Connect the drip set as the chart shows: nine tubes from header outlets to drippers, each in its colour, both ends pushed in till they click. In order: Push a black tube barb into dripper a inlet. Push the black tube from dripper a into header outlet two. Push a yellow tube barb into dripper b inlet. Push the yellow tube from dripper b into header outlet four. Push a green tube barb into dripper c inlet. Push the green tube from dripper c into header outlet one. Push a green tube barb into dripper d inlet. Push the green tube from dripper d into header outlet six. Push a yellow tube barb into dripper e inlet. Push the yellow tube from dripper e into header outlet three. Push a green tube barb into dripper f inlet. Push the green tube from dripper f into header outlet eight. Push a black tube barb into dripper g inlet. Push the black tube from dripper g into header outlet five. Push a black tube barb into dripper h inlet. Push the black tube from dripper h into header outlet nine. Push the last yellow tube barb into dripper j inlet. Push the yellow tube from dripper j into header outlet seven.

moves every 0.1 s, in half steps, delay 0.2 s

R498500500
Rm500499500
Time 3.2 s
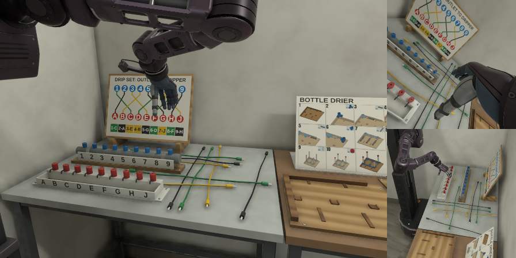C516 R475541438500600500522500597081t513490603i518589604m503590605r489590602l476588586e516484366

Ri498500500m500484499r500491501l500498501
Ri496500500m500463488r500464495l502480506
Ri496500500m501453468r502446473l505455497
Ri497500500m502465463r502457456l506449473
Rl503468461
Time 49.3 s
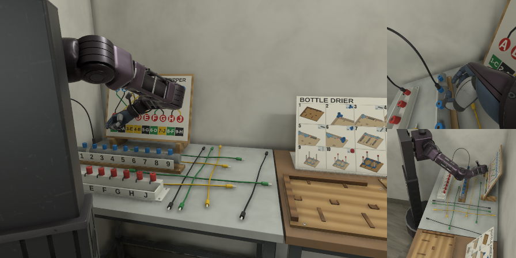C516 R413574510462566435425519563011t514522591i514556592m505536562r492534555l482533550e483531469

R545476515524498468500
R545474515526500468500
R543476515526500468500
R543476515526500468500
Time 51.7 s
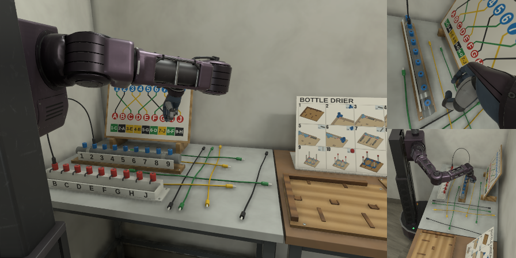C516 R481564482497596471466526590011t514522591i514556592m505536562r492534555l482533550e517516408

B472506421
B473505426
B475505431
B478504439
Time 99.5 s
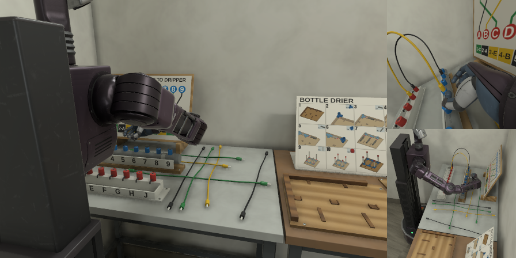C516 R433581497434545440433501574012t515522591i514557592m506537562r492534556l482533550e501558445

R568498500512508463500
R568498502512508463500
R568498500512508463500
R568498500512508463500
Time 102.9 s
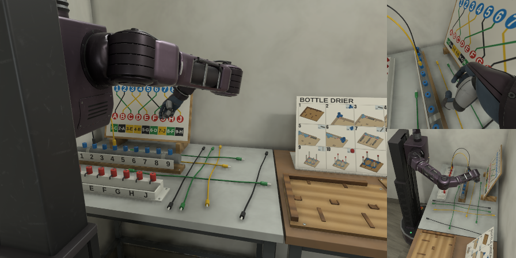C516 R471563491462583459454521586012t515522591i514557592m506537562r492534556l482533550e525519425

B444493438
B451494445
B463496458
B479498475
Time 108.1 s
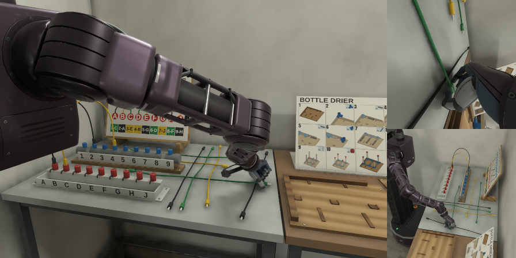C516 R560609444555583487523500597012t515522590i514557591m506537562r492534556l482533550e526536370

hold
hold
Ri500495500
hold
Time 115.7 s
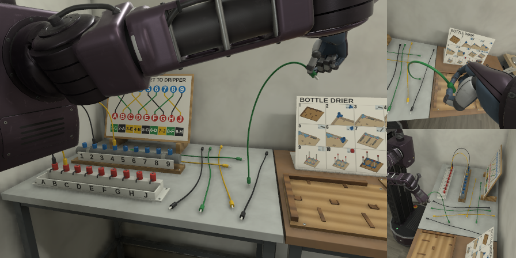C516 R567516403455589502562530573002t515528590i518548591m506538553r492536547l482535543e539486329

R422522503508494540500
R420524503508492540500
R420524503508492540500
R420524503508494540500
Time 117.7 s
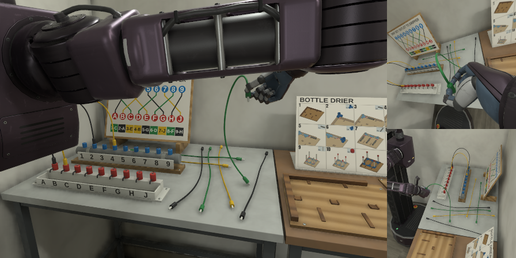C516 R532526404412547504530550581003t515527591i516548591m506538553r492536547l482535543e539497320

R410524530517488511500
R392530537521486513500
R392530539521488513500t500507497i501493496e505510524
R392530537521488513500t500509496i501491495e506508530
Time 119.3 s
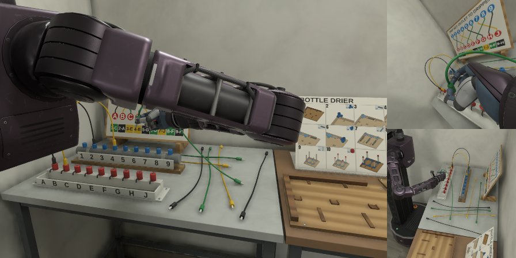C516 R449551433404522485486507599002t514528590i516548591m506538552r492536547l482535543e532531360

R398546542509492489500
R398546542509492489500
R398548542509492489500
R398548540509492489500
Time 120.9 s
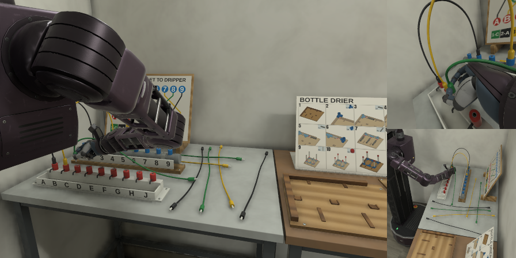C516 R394586455417548473469500595002t516528590i516548591m506538552r492536547l482535543e483546399

Ri501495497
hold
R500500498
hold
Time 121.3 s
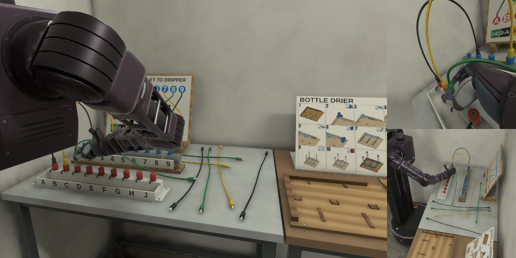C516 R394586455417549473470500595003t516528590i515548591m506538552r492536547l482535543e482547398

hold
hold
hold
hold
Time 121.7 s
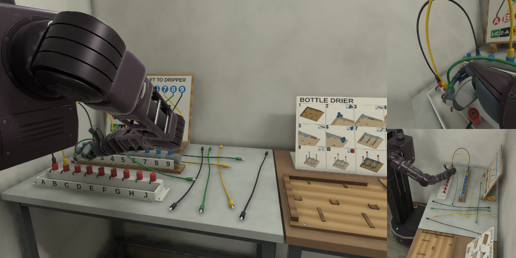C516 R395586455417549473470500595003t516528590i515548591m506538552r492536547l482535543e483547398

hold
hold
R500500498
hold
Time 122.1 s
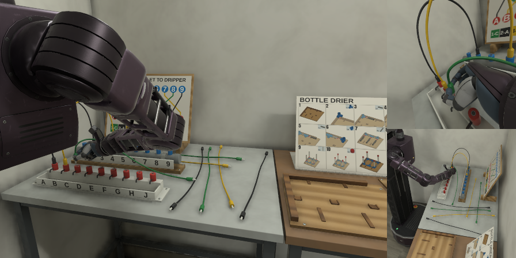C516 R395586455417549473470500595003t516528590i515548591m506538552r492536547l482535543e483547398

hold
R500500498502500498500
R500502498508500496500
R500504500516500493500t499506498i501494497e502510494
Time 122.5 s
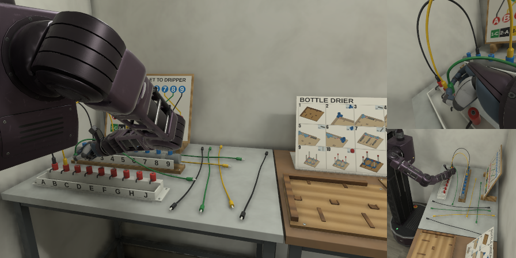C516 R395586454417549473470500595003t516528590i515548591m506538552r492536547l482535543e483547398

R500506500518500493500
R500506498518500493500e501512490
R498510498512500495500
R498512498
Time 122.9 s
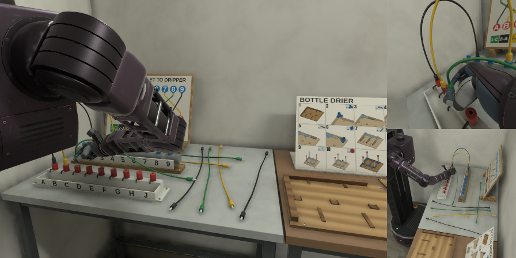C516 R395588455420556480469490595003t515528591i515548591m506538552r492536547l482535543e484548397

R498514498
R500514500
R500514498t500506497
R500514496t500508497i502492496
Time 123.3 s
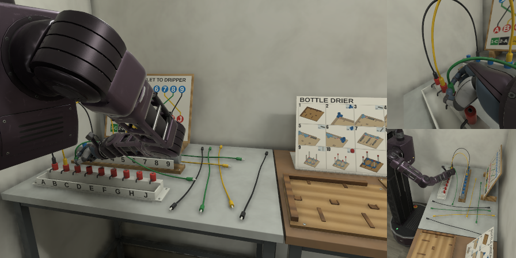C516 R395590455420556481469489594003t516528590i515548591m506538552r492536547l482535543e482551395

Rt500509496i502491495
R500508498t500510496i502489494
Rt499511495i501488493
Rt500512494i502487492
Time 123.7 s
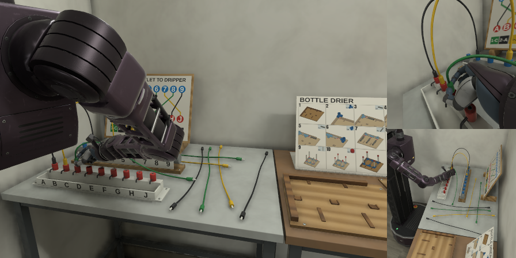C516 R395591454420556481469489594002t516528590i516549591m506538552r492536547l482535543e482552395

hold
hold
hold
hold
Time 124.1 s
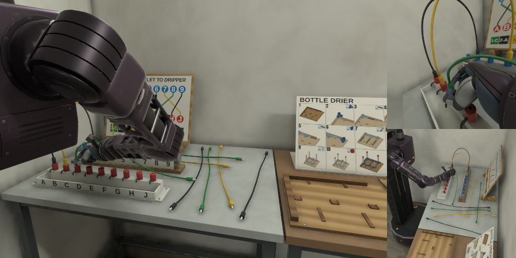C516 R395591454420557481469489594002t516528590i515548591m506538552r492536547l482535543e481552395

hold
R502508496t500517491i504482488
R504510494t501519489i505481486
R504512494
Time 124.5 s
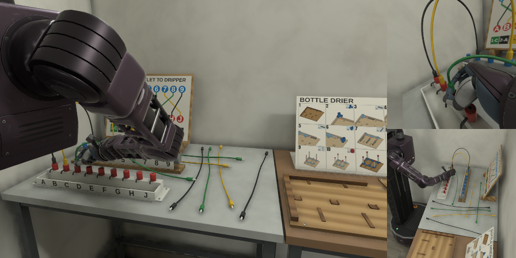C516 R395591454420556481469488594002t516529590i515549591m506538552r492536547l482535543e481552394

R502516496i505480485
R502518496
R504520494t500519489
R504520496
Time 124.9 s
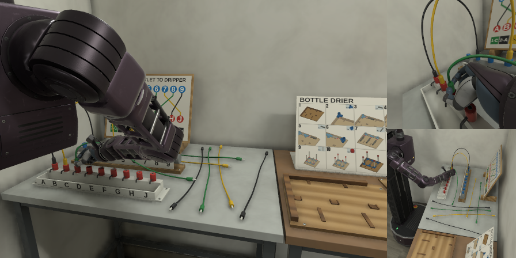C516 R395592454420556481469488594001t517529590i515549591m506538552r492536547l482535543e481553394

R504520496t500518488i504480486
R504516498
R504514498
hold
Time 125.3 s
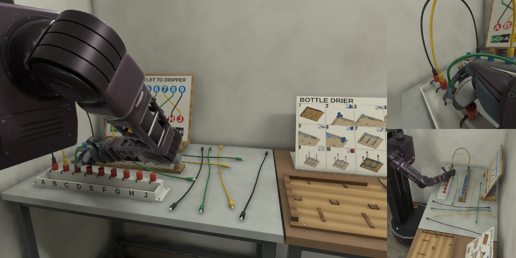C516 R395593454420556481469488594001t518530589i516549592m506538552r492536547l482535543e480554393

hold
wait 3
R502514498
R500516498
hold
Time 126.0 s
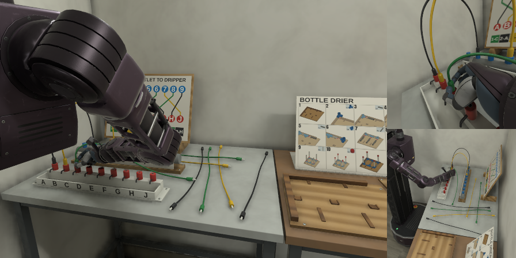C516 R395593454420556481469488594001t518530589i516549591m506538552r492536547l482535543e480554393

R500516498
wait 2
R500508498
R498502498
R498500498
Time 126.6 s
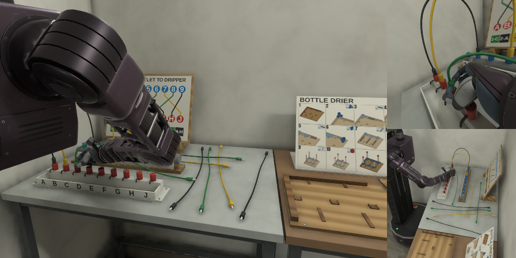C516 R395593454420556481469488594001t518530589i516549591m506538552r492536547l482535543e480554393

hold
hold
Rt500513493i502485490
Rt500505498i501494497
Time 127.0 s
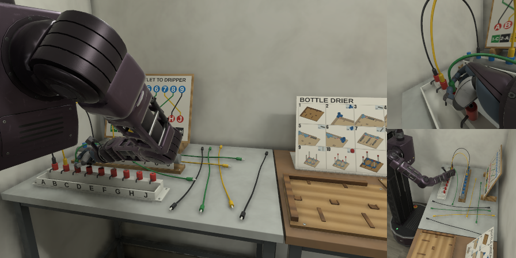C516 R394593454420557481469489594000t517530589i516549591m506538552r492536547l482535543e480553394

Rt500499500i500501500
Rt500497500i499503500
Rt499495501i499504500
Rt498493501i499506500m500499504r500499504l500500502
Rt498495501i499505500m500500505r500499503l500499503
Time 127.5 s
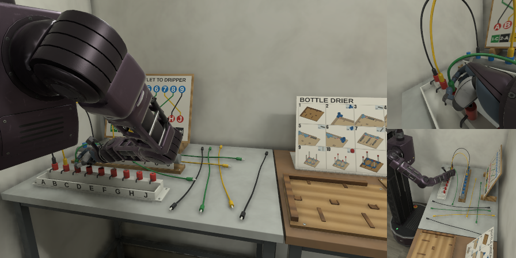C516 R395593454420557481469489594006t517527589i516552592m506538552r492536547l482535543e480554394

Ri499503500m500500505r500498505l501498505
Rt499500501m500500505r500500503l500499503
Rm500499504r500500503l500500503
Ri500499500m499499504r500500502l500500501
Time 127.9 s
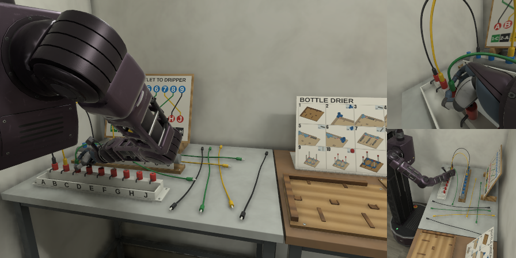C516 R395593454420557481469489595012t515522590i514557592m506537558r492534552l482533547e480554394

Rl500500501
Rm500500501r500500502l500500501
R502498500
R516486497r500500501
R534472494r500499501
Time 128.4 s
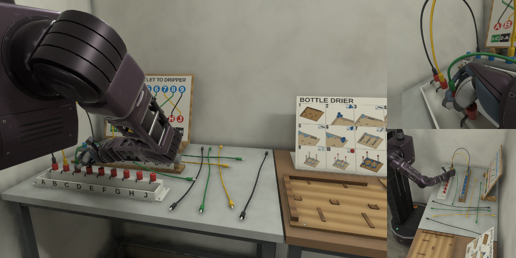C516 R395593454420557481469489595011t515523591i514556592m505536562r492535555l482533549e480554394

R545464483
R550462471500502500500
R552462463500506500500l501499501
R554464459500510500500
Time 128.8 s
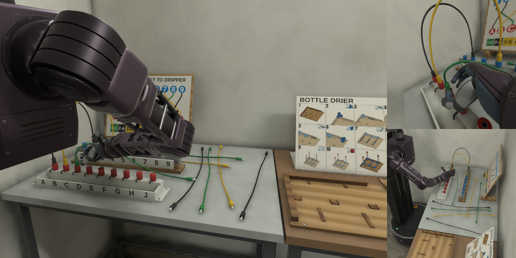C516 R403587451420557482470489595011t515523591i514556592m505536562r492534556l482533549e493547394

R564466458500514500500e556352539
R584468461498522500500e559382506
R594468460498530500500e567418476
R596468460500532500500e566438462
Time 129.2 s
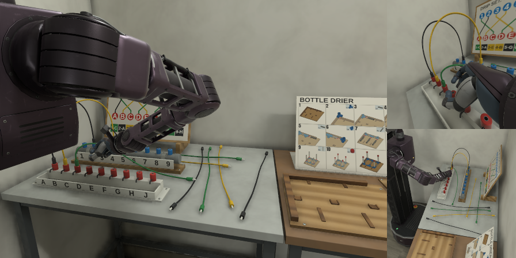C516 R418579444418557491481489598011t515523591i514556592m505536562r492534556l482533550e506521399

R594468460500530500500
R592468462500530500500e570466436
R592468462500532498500e573476421
R592468462500532498500
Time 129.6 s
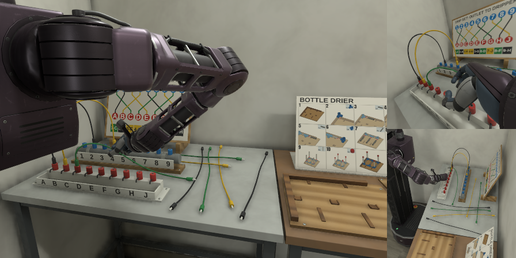C516 R441572435418557512507489599011t515523591i514556592m505536562r492534556l482533550e520510389

R568476472500522500500
R529488488500510500500
hold
R496502502
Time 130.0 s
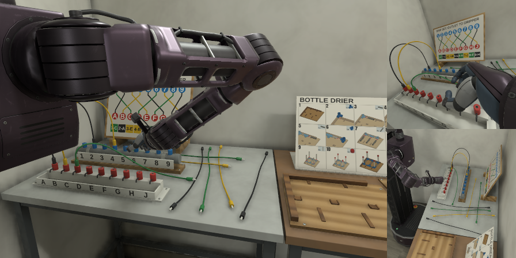C516 R453568431421557523521489597011t515523591i514556592m505536562r492534556l482533550e530506376

hold
R498496498
R498486498e504492494
R496474500e502480496
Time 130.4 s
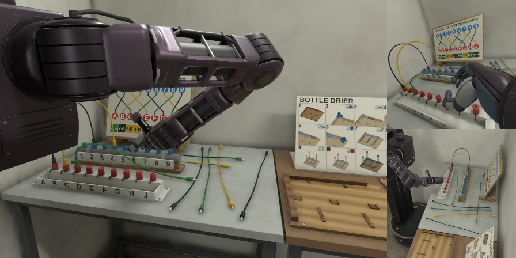C516 R453568431421557523521489597011t515523591i514556592m505536562r492534556l482533550e530506376

R498462500e502466496
R496452500e500454500
R498448500e502450498
R498452500e500452500
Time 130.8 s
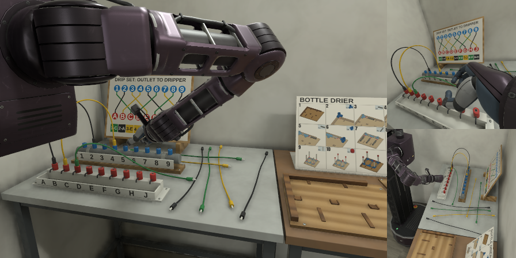C516 R452559431421557523520489597011t515523591i514556592m505536562r492534556l482533550e530499376

R498456500e500456500
R496464500e502464498
R496460500e500462498
R498456500e502456498
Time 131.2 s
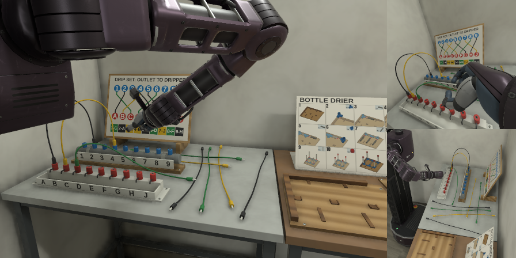C516 R452550431421557523520489597011t515523591i514556592m505536562r492534556l482533550e530490376

R498454500e502454498
R498454500e502454498
R496454500e500454500
R496452500e500454500
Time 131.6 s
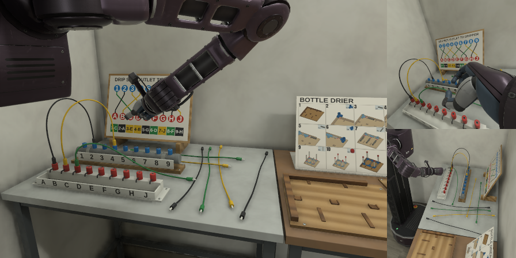C516 R453541431421557523520489597011t515523591i514556592m505536562r492534556l482533550e530481376

R496460498e500460500
R498466498e500466498
R498464498e500464498
R498466500e500464500
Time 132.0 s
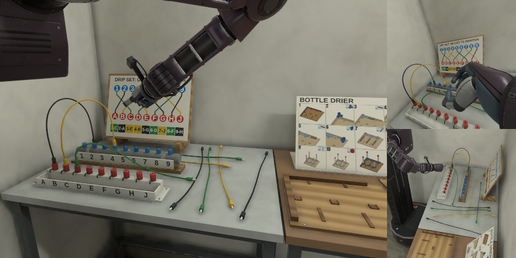C516 R452533431421557523520489597011t515523591i514556592m505536562r492534556l482533550e530472376

R498476500e498478500
Re500488500
hold
hold
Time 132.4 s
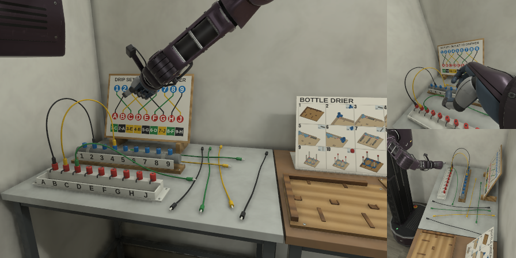C516 R453528431421557523520489597011t515523591i514556592m505536562r492534556l482533550e530467376

R496498500
hold
hold
B501500505
B502499513
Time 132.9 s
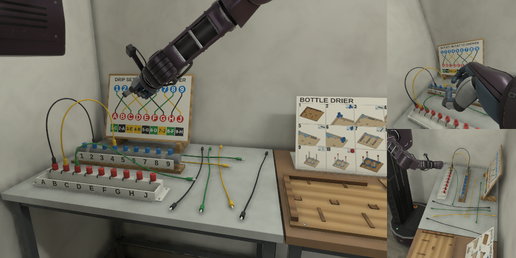C516 R452528431421557523520489597011t515523591i514556592m505536562r492534556l482533550e530467376

B504499523
B505499532
B506498541
B507497549
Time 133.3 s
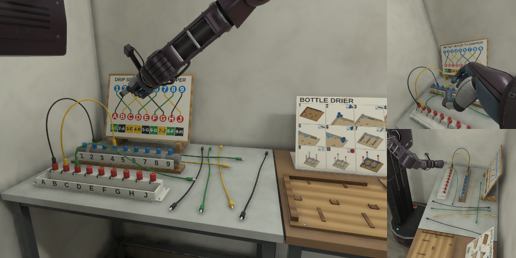C516 R447528434420557517513489599011t515523591i514556592m505536562r492534556l482533550e529467384

B509497557
B510498564
B511497571
B512497575
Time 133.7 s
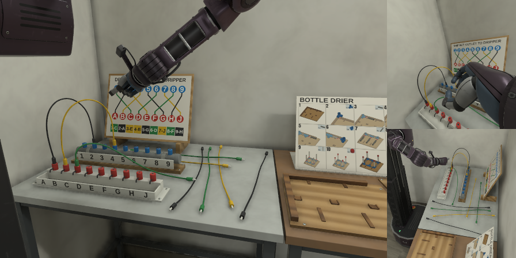C516 R434528440418557503496489599011t515523591i514556592m505536562r492534556l482533550e523467403

B513497580
B513497582
B513496584
B513496585
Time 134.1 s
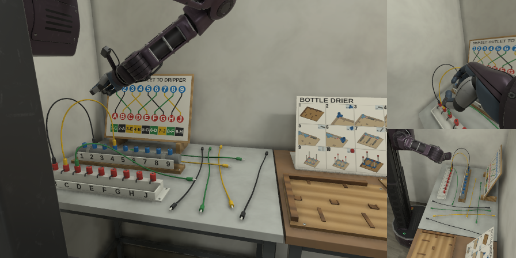C516 R416528445419557487476489597011t515523591i514556592m505536562r492534556l482533550e510467429

B514497586
B513497583
B513497582
B512497577
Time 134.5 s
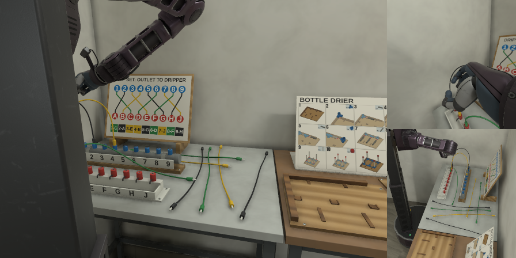C516 R392528445426557465451489586011t515523591i514556592m505536562r492534556l482533550e489467453

B512497574
B510497567
B509497560
B508498553
